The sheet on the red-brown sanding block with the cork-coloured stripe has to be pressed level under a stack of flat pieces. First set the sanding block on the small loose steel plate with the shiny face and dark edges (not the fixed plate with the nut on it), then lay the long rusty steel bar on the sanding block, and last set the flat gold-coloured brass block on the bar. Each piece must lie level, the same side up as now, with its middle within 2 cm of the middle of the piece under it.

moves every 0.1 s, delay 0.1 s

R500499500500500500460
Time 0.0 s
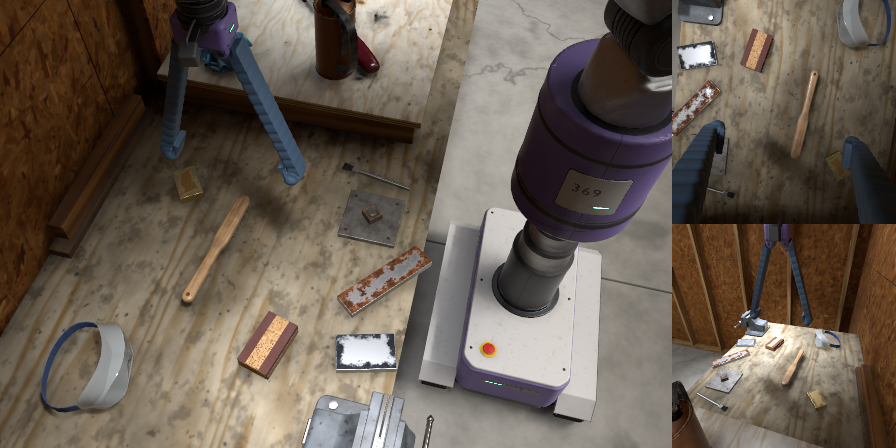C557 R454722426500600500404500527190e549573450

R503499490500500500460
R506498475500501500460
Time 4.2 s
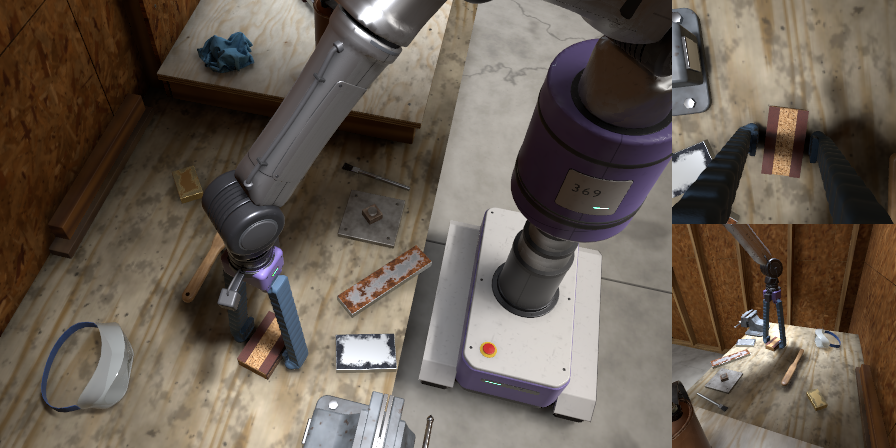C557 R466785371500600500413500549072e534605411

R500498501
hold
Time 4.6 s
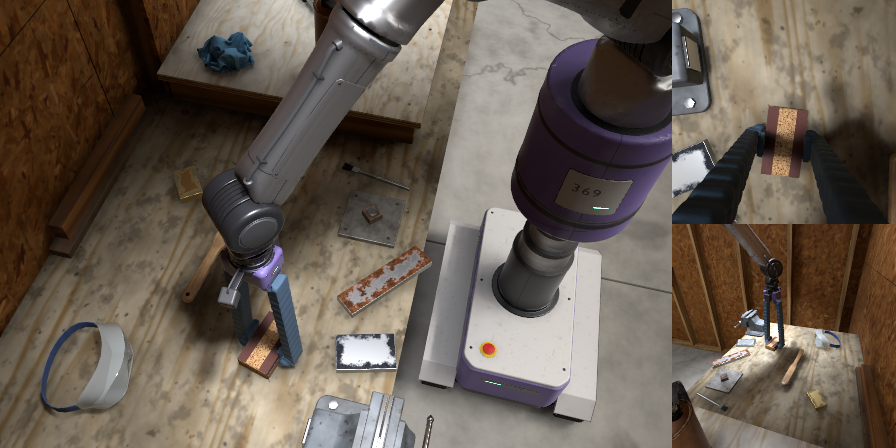C557 R466785371500600500413500549060e534605411

R500487501
R501473501500501500500
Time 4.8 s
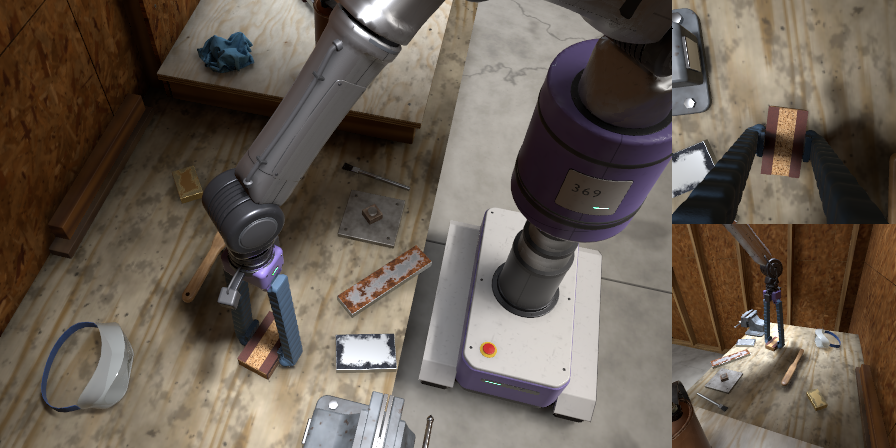C557 R466785371500600500413500549060e534605411

R502461501500503500500
R504458500501506500500
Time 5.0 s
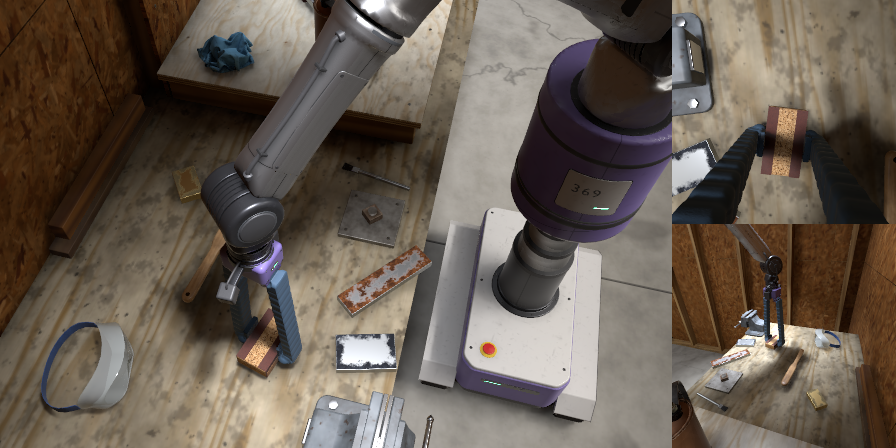C557 R466780371500600500413500550060e536602413

R512466499501512499500
R520477499501517499500
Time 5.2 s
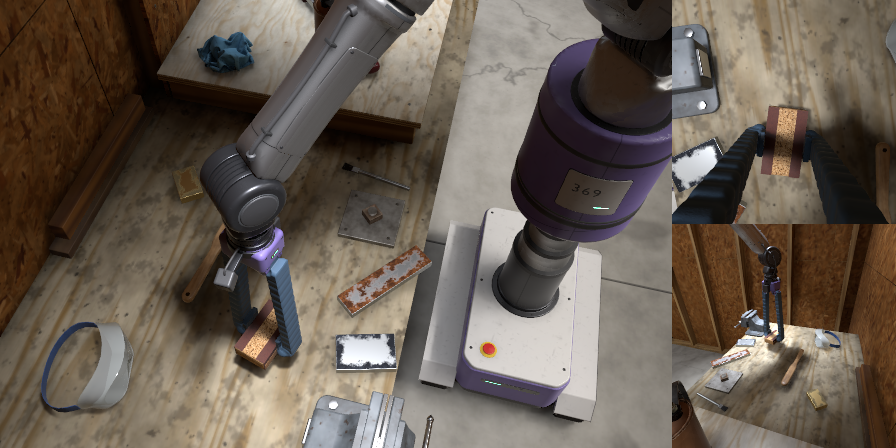C557 R467771371499600500415499553060e539596414

R524485499500518499500
R526489498500518499500
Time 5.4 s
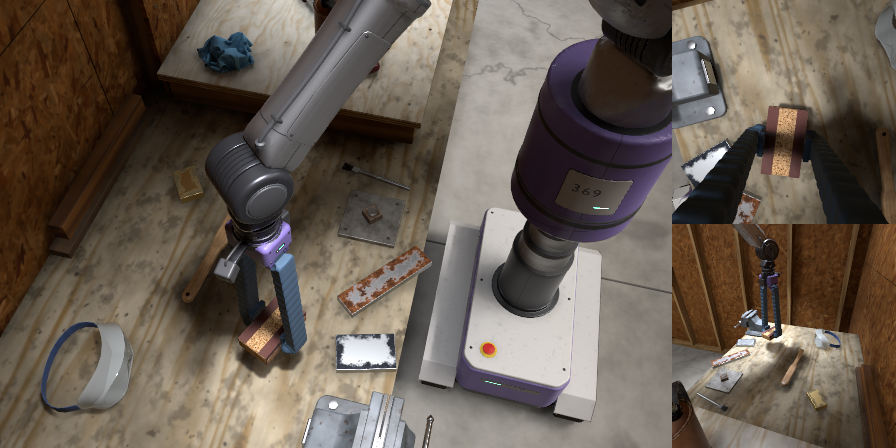C557 R471766370499600500423499564060e543592415

R527493498500519499500
R528495498500519499500
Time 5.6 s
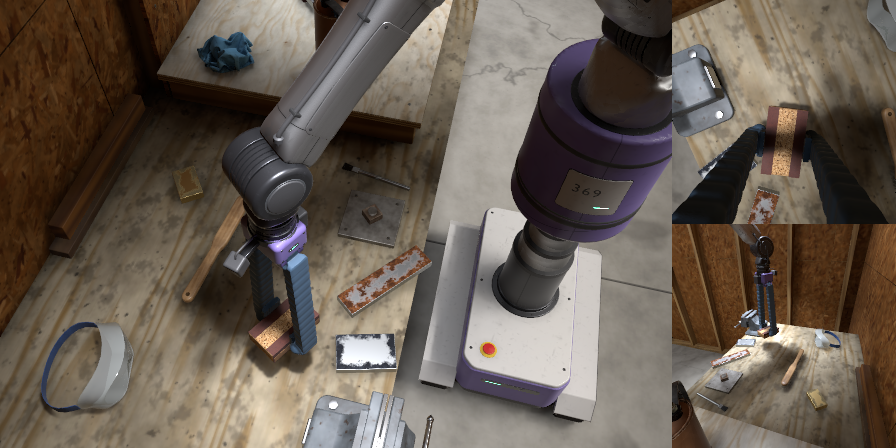C557 R477764370499600500432499573060e547589415

R529496499500519499500
R528497499500519499500
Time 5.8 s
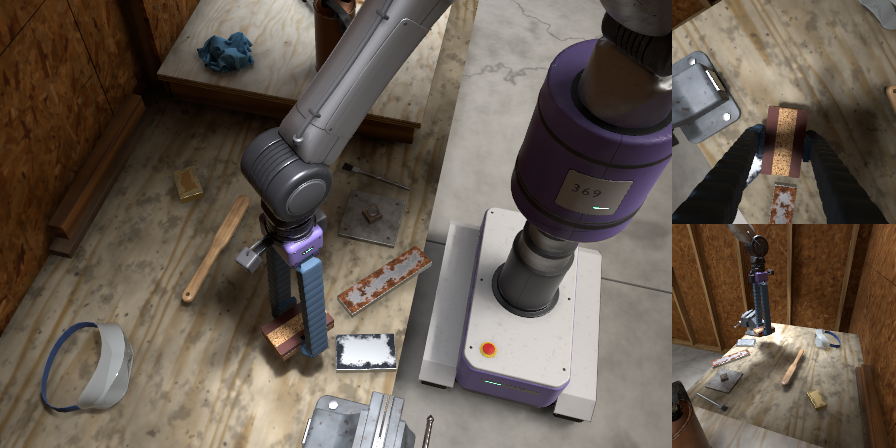C557 R483763369499600500444499583060e550586414

R528499498500519499500
R528500498500518499500
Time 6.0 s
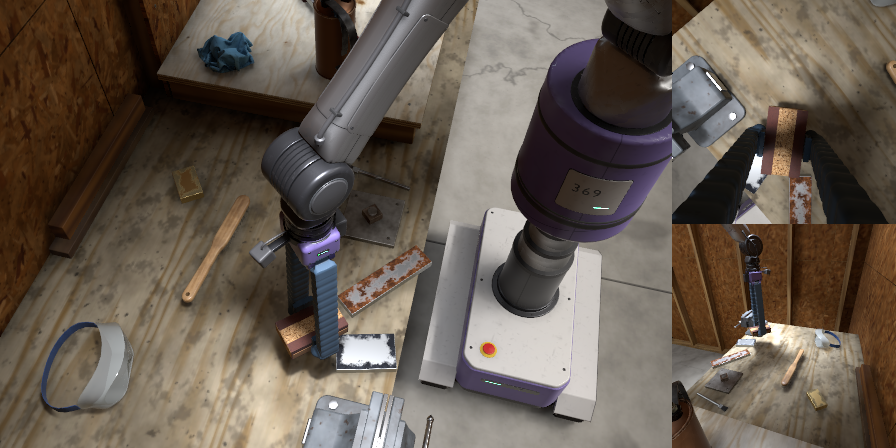C557 R489763369499600500456499590060e554583414

R528501498499518499500
R528503498499519499500
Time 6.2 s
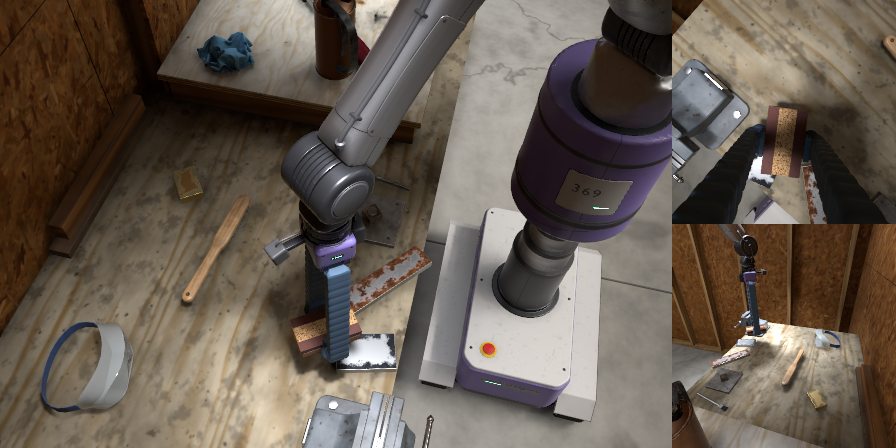C557 R495763368499600501469499595060e557581413

R529507499500518499500
R529511499500516499500
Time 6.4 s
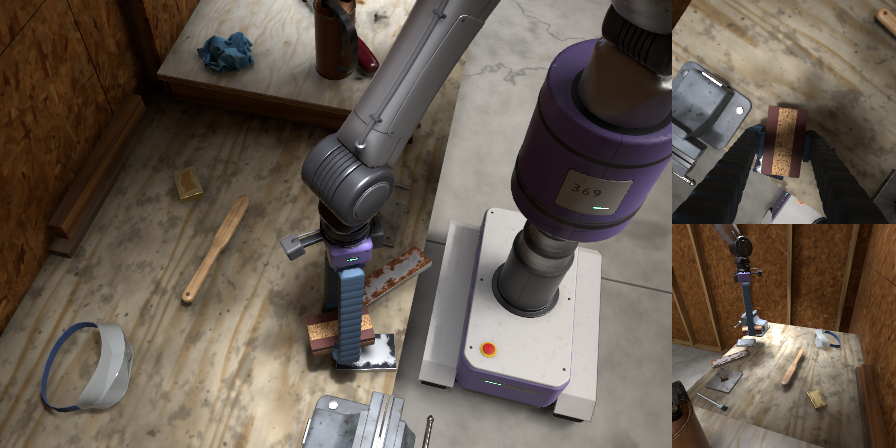C557 R501764368499600500483500599060e560579413

R523517499500510499500
R515521499499505499500
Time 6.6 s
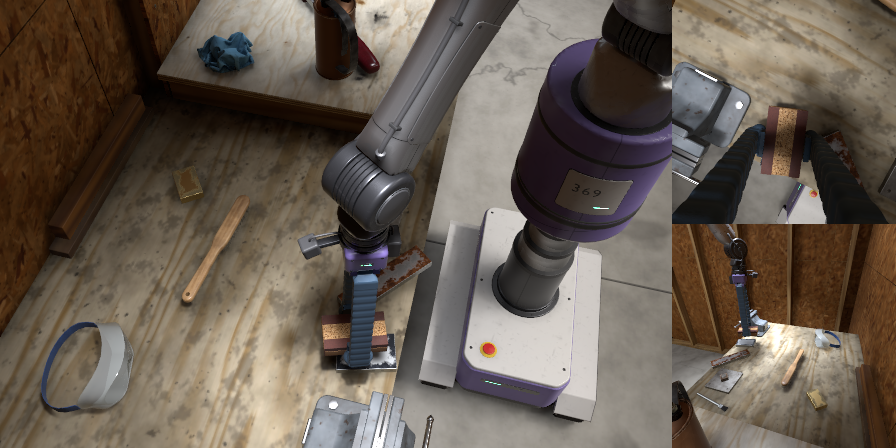C557 R507767367499600501495499600060e562579411

R507514499
hold
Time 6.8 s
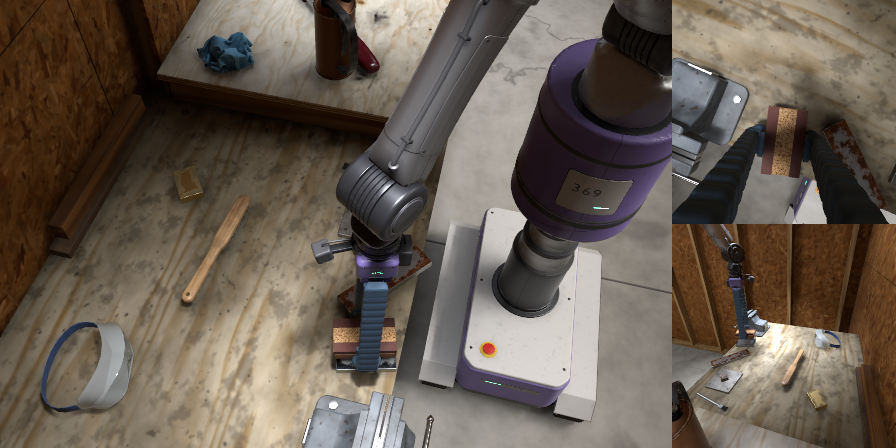C557 R510772367499600501499499600060e561580409

R501498502
R500499501
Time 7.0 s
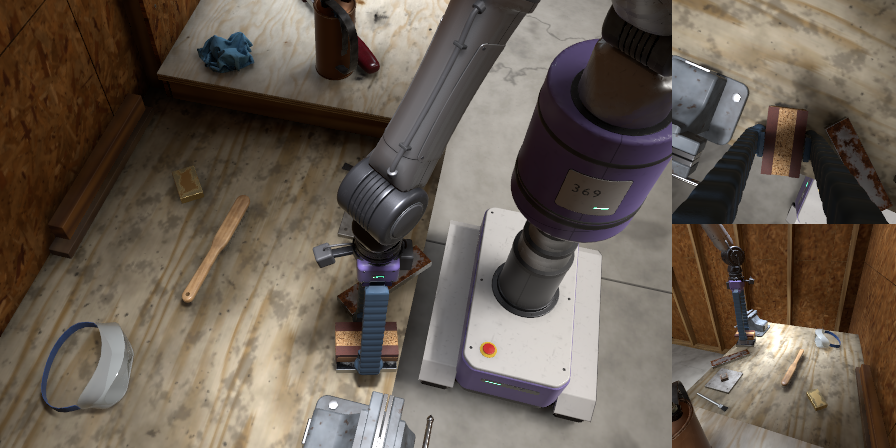C557 R511773367500600500500500600060e561581409

hold
hold
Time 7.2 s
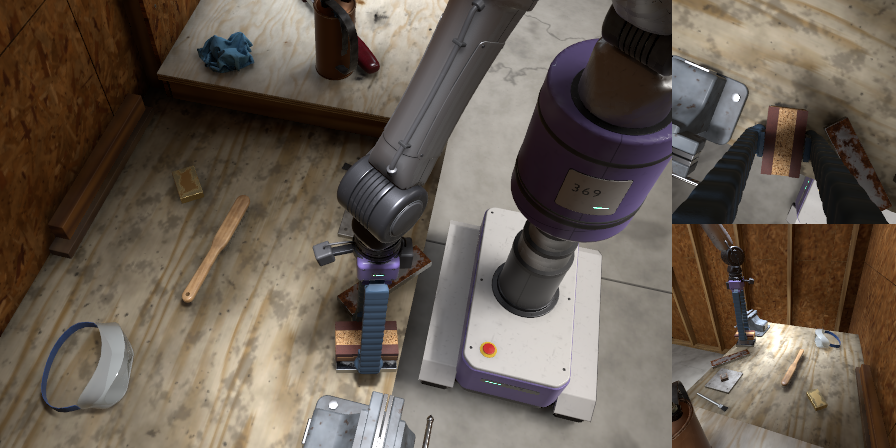C557 R511773367500600500500500600060e561581409

R500506501
R500513501
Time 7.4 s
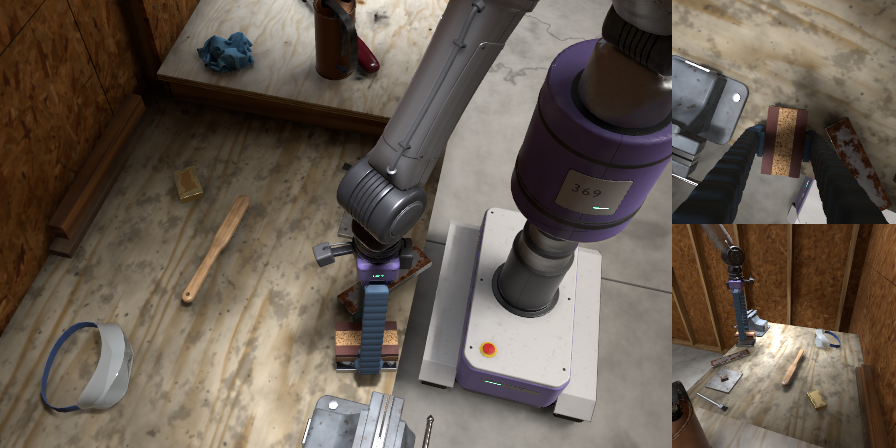C557 R511773367500600500500500600060e561581409

R500514500
R501510500
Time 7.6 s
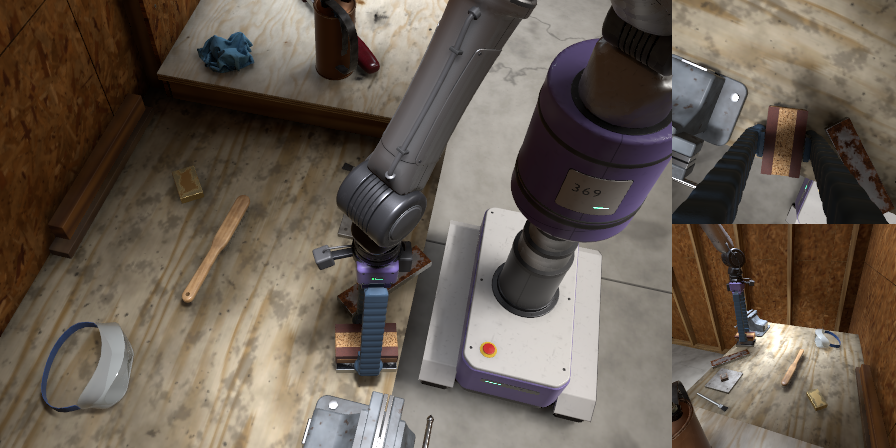C557 R511776367500600500500500600060e559583408

R501507501
R500506501
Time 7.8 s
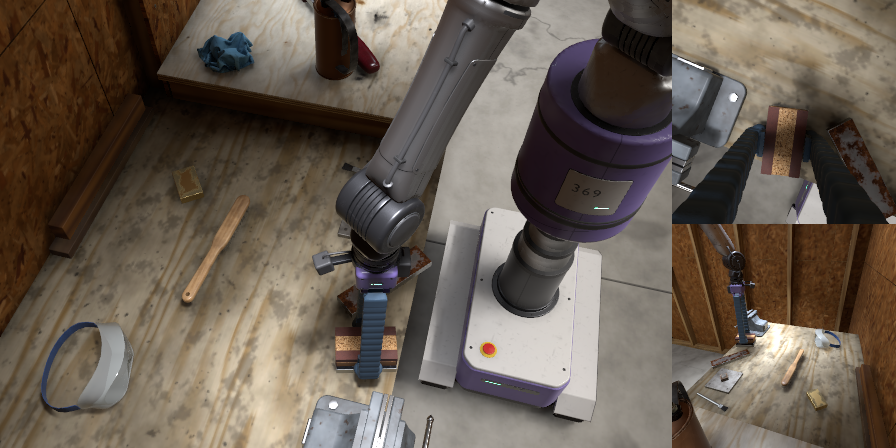C557 R511778367500600500500500600060e558584406

hold
R500500500500500500531
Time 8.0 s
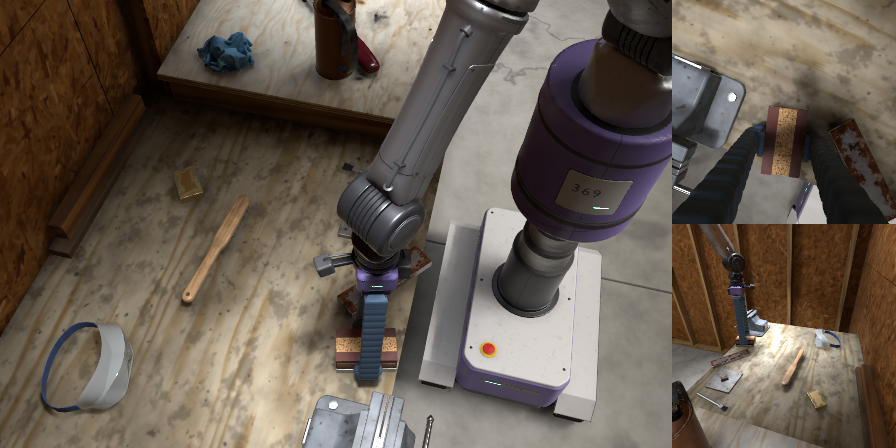C557 R511780367500600500500500600060e557585406

hold
hold
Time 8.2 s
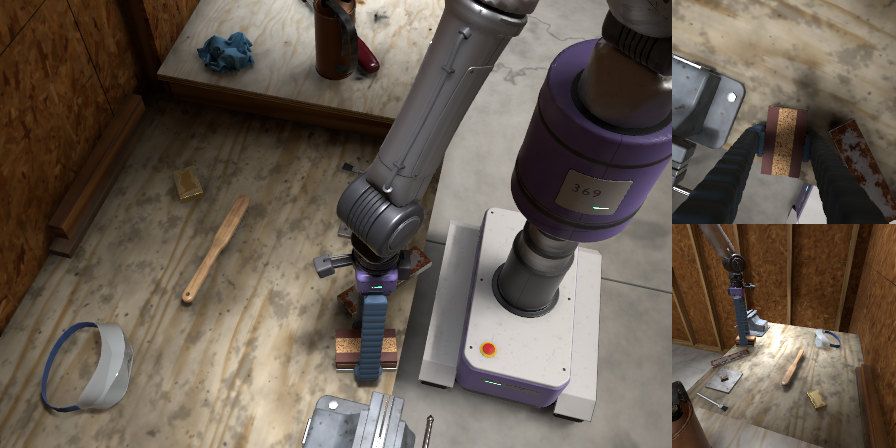C557 R511781367500600500500500600061e557586406

R500499501
hold
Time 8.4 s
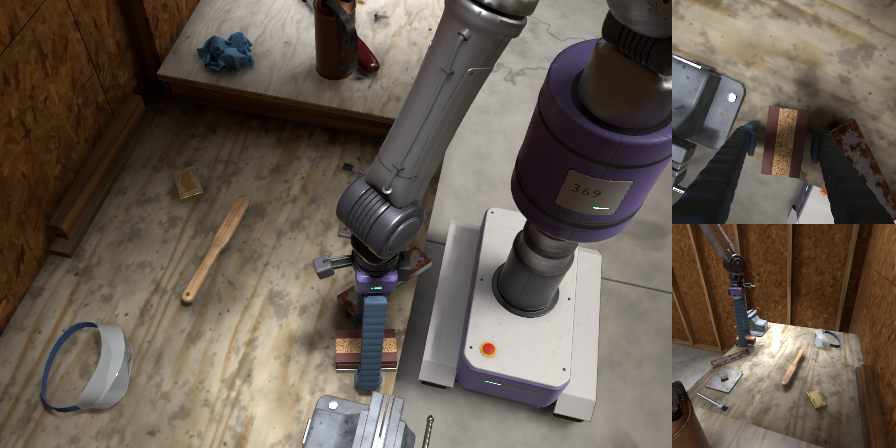C557 R511781367500600500500500600091e557586406

hold
hold
R501480501
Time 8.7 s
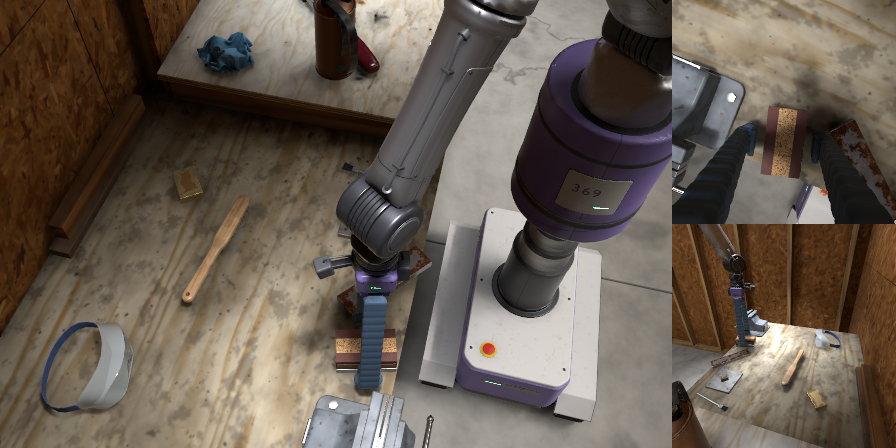C557 R511781367500600500500500600091e557586406

R501462502500499500500
R504456512500497500500
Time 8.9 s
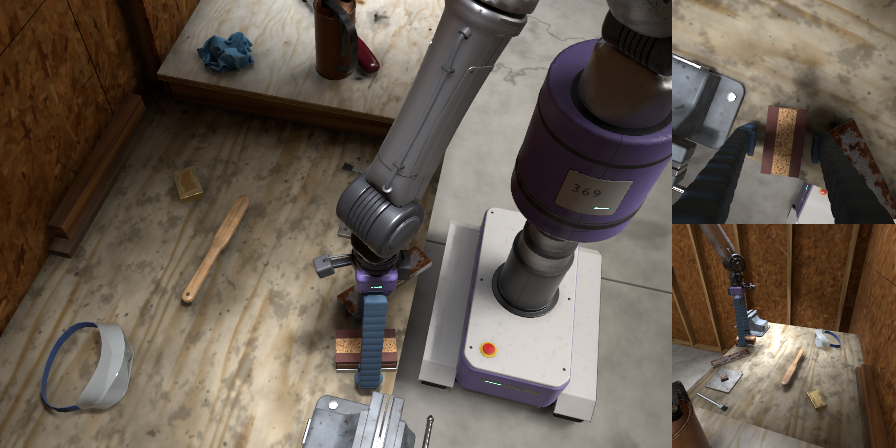C557 R511778367500600500500500600091e558584407

R506463523500495499500
R508476529501490497500
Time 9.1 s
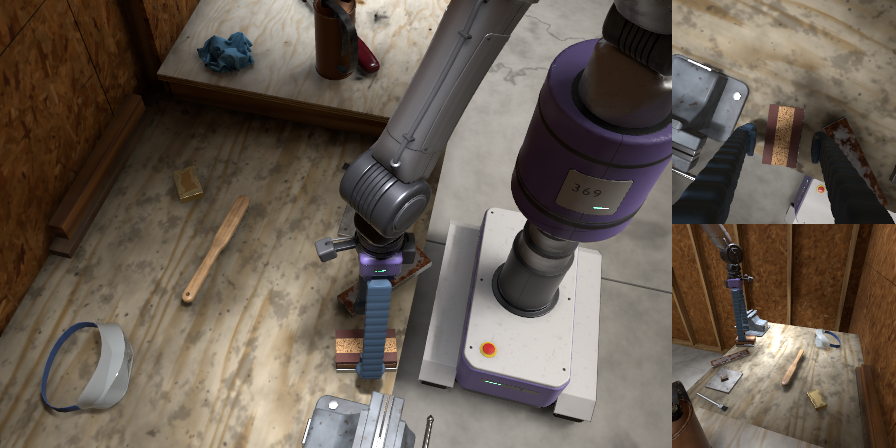C557 R512769369499600500498500600091e563578411

R510487533501484496495
R509495534502482496500
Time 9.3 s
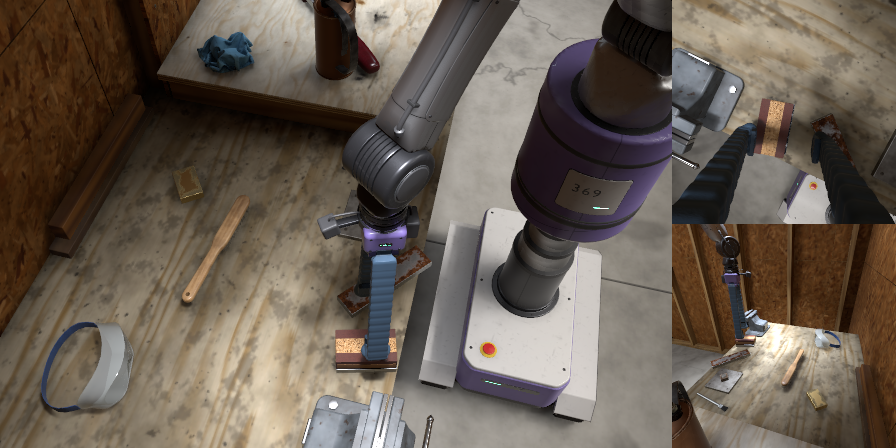C557 R514763375501600499491501600091e565573417

R510498535502482496500
R510499534502482497500
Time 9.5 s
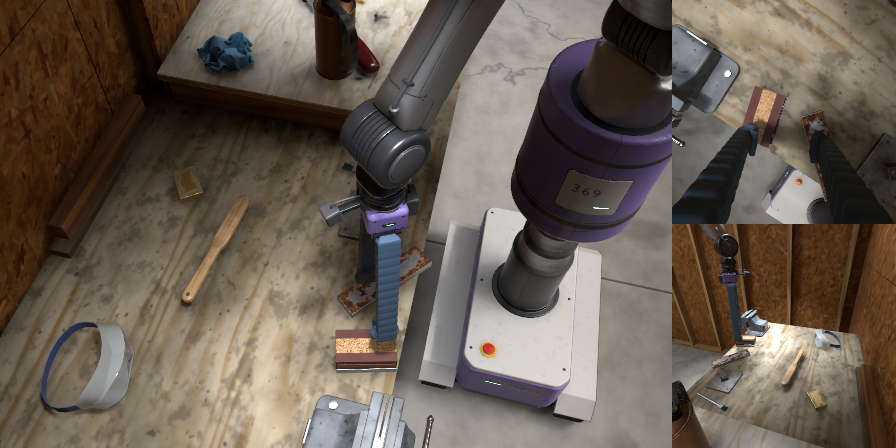C557 R515762382503600500477501597086e566571421

R510501535503481497500
R510505535503482497500
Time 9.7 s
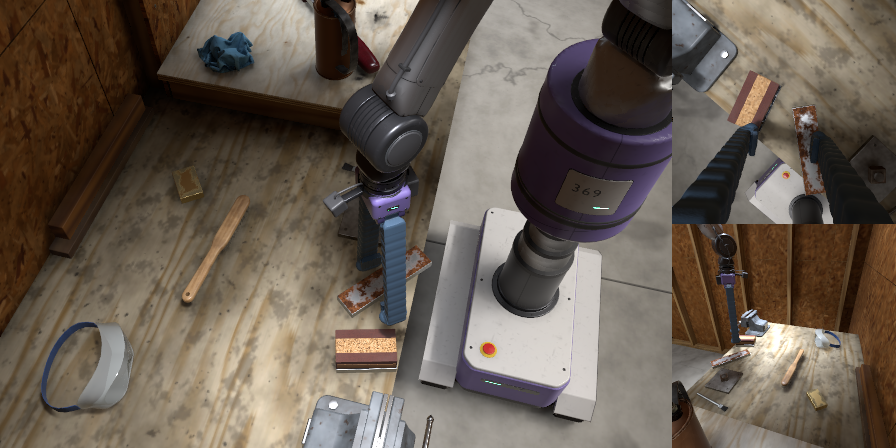C557 R518762389505600501464501593086e565570424

R509510533503484497500
R508518527503489498500
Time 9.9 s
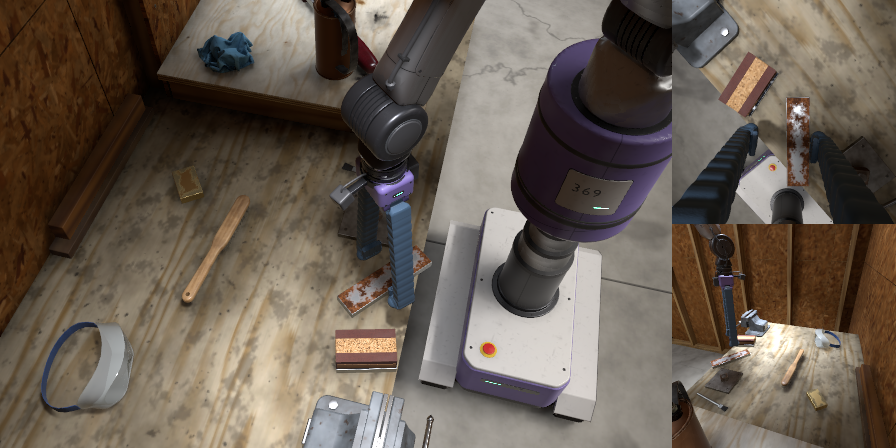C557 R520763397507600503452501587086e565570427

R506523519502495499500
R504516511
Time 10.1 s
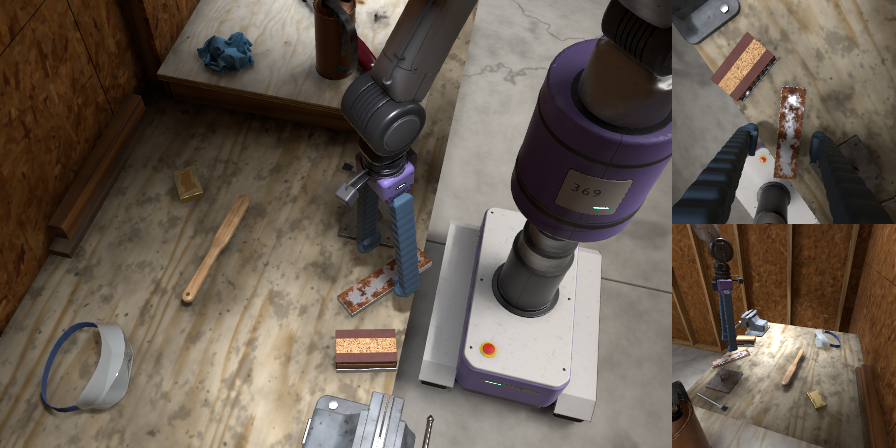C557 R522767403508600505444501583086e562571427

R501505504
hold
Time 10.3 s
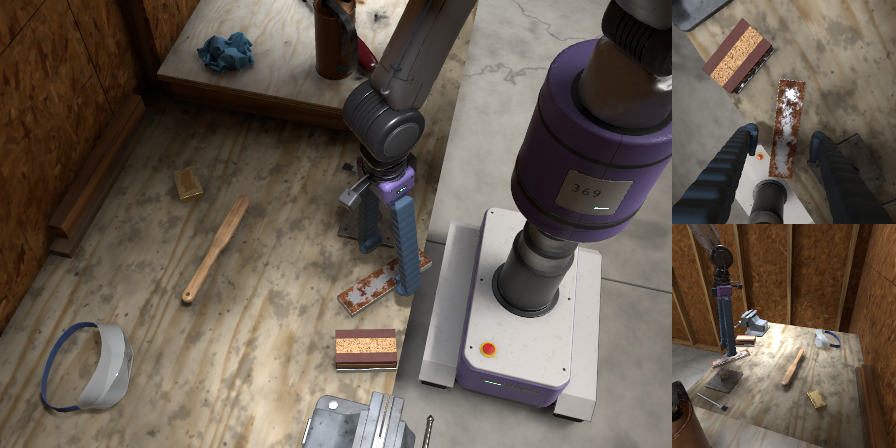C557 R523772405509599506443501582086e559573427

hold
hold
